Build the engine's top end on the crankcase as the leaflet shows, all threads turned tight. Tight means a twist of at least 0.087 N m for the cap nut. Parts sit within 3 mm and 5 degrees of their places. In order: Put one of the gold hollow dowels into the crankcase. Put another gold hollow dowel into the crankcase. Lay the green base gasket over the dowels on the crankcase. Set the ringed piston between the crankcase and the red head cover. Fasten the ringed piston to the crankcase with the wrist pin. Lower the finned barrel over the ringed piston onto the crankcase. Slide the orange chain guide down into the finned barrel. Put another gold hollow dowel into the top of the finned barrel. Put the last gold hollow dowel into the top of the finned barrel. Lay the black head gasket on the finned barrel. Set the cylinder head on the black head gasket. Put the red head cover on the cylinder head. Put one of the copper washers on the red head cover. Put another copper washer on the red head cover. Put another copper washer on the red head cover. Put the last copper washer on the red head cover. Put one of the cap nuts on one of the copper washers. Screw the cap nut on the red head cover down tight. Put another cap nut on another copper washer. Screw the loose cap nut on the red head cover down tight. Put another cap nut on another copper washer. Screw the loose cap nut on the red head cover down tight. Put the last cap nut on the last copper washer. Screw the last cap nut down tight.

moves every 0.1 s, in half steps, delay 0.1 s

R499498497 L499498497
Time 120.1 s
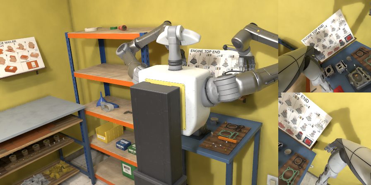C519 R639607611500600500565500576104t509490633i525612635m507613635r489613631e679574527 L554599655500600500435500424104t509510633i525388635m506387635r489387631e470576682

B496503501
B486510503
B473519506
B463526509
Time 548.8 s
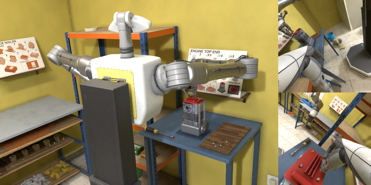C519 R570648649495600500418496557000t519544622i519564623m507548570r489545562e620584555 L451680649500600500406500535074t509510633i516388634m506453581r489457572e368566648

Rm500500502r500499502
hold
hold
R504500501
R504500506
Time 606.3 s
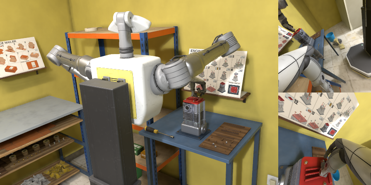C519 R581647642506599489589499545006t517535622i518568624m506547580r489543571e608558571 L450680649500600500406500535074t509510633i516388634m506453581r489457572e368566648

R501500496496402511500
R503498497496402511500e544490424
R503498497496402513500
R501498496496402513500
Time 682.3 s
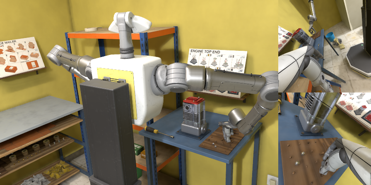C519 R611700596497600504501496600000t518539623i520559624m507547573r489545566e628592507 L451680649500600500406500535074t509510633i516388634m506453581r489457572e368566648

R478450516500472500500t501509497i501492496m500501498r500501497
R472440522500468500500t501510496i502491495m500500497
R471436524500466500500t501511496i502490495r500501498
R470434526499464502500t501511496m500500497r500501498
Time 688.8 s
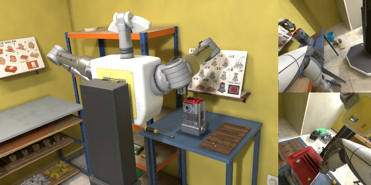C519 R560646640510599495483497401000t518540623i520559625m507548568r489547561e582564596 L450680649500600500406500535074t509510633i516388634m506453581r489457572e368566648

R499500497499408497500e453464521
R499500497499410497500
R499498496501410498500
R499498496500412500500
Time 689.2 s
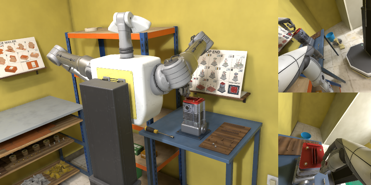C519 R560646641512599503549497413000t518540623i520559625m507548568r489547561e576555598 L450680649500600500406500535074t509510633i516388634m506453581r489457572e368566648

R499496496500426500500
R499496496501444498500
R499498497501470498500
hold
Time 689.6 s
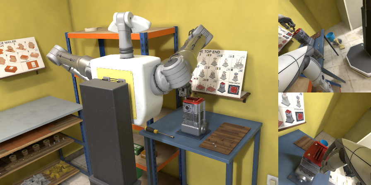C519 R560646641510599507581496441000t518540623i520559625m507548568r489547561e575549597 L450680649500600500406500535074t509510633i516388634m506453581r489457572e368566648

Rt503511495i501490495m500501499r500500499
hold
R501498496
hold
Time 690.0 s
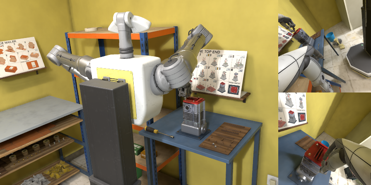C519 R560646641510599507581496441000t518540622i519560625m507549567r489547560e575549597 L450680649500600500406500535074t509510633i516388634m506453581r489457572e368566648

hold
R500500494
hold
hold
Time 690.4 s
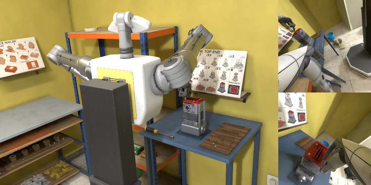C519 R560646641510599507581496441000t518540622i519560625m507549567r489547560e575549597 L450680649500600500406500535074t509510633i516388634m506453581r489457572e368566648

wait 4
R499502496
R499506496
R501504496500506500500
R501500496500512500500
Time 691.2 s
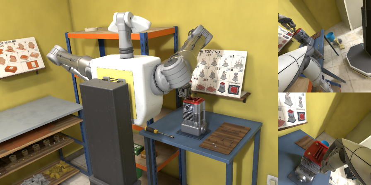C519 R560647641510599507580496440000t518540622i519560625m507549567r489547560e575550597 L450680649500600500406500535074t509510633i516388634m506453581r489457572e368566648

R501500496500516500500
R501500496500520500500
R501500496500516500500
R501500496500516500500e494508504
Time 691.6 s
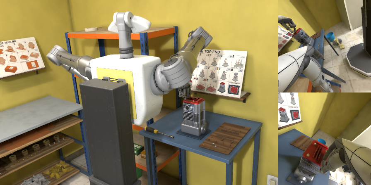C519 R560648641511599506572496431000t518540622i519560625m507549567r489547560e575551598 L450680649500600500406500535074t509510633i516388634m506453581r489457572e368566648

R501500496500530500500
R501500496500550500500
R503500497502572501500t502510496i502491495
R503500497502588501500t502511496i502490495
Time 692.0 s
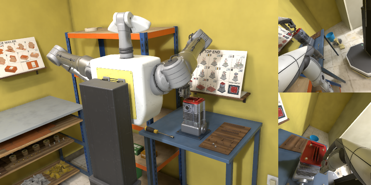C519 R560648640512599501542496409000t518540622i519559625m507549567r489547560e576557598 L450680649500600500406500535074t509510633i516388634m506453581r489457572e368566648

R503500497500594500500
R503500497500594500500
R503500497502594501500
R503500497502594501500e546532475
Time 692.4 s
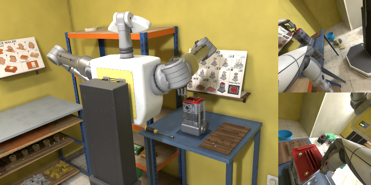C519 R560648640510599493472496404000t518540623i519560625m507549567r489547560e583567596 L450680649500600500406500535074t509510633i516388634m506453581r489457572e368566648

R504500495500596500500
R504500495500596500500
R504502495502596501500
R504502495502596501500e572498435
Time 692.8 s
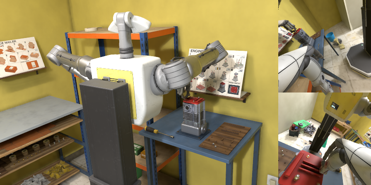C519 R560648640504599488415497447000t518540623i519560625m507549567r489547560e597570586 L450680649500600500406500535074t509510633i516388634m506453581r489457572e368566648

R502500494501596503500
R502500494501594503500
R502500494502596501500
R502500494502594501500
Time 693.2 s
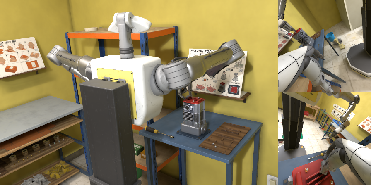C519 R560648640496599488400497507000t518540622i519560625m507549567r489547560e608568574 L451680649500600500406500535074t509510633i516388634m506453581r489457572e368566648

R502500494501580503500
R502500494501560503500
R500496494501534503500
R499494496502512501500
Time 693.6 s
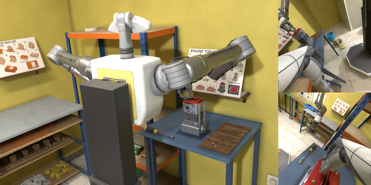C519 R560648640490599492418497558000t518540623i519560625m507549567r489547560e616562560 L450680649500600500406500535074t509510633i516388634m506453581r489457572e368566648

R499494496
hold
hold
R499498496
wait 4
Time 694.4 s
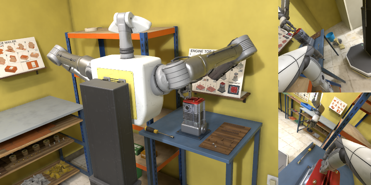C519 R560647640490599493419496558000t518541623i519560625m507549567r489547560e616562560 L451680649500600500406500535074t509510633i516388634m506453581r489457572e368566648

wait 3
Rt501507497i501492496
Rt500502499i500498499
Rt500499500i500501500
hold
Rt500499500i500502500
Rt500498500i500503500m500500501r500499501
Rt499495500i499505499m500499506r500498505
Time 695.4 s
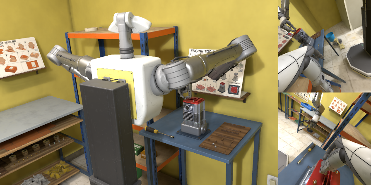C519 R559647640490599493419496558000t518540623i519561625m507549567r489547560e616561560 L450680649500600500406500535074t509510633i516388634m506453581r489457572e368566648

Rt499495500i499505499m500498508r500499506
Rt499497500m500498508r500499506
Rm499499507r500499506
hold
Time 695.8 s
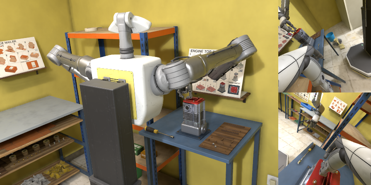C519 R559647640490599493419496558006t517535623i518567624m507547576r489545567e616561560 L450680649500600500406500535074t509510633i516388634m506453581r489457572e368566648

R501496498503500497500r500499503
R501494498504500495500
R501496496504500493500m500501501r500500501
R501498496504500493500r500500501
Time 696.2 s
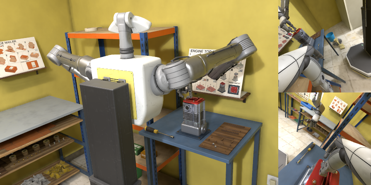C519 R560647640493600494419497558006t517535623i518567624m506546579r489543570e616560560 L450680649500600500406500535074t509510633i516388634m506453581r489457572e368566648

R501498498506500494500
R501498498506500494500
R501498496504500495500
R501498496504494495500
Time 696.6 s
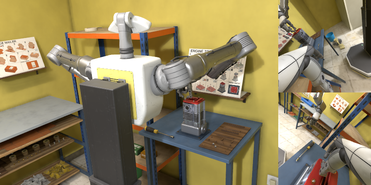C519 R560647641498600498419499558006t517535623i518567624m507547580r489544571e616557560 L450680649500600500406500535074t509510633i516388634m506453581r489457572e368566648

R499498497503470497500
R499500497501444498500
R501502498500420500500
R500500500499404502500
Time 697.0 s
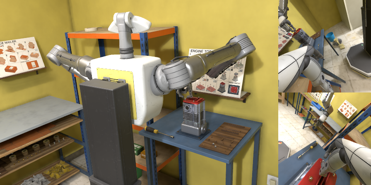C519 R560647641500600500405500531006t517535623i518567624m507547580r489544571e614564565 L450680649500600500406500535074t509510633i516388634m506453581r489457572e368566648

R498498499498398499500
R496498499498396499500
R497498497498396499500
R497500495499396497500
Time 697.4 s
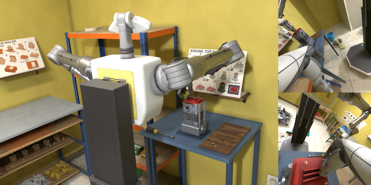C519 R560647641499600500406499465006t517535623i518567624m507547580r489544571e606569577 L451680649500600500406500535074t509510633i516388634m506453581r489457572e368566648

R497500495499396497500e420496571
R497498497499396497500
R497498497499394497500
R499498496499396496500
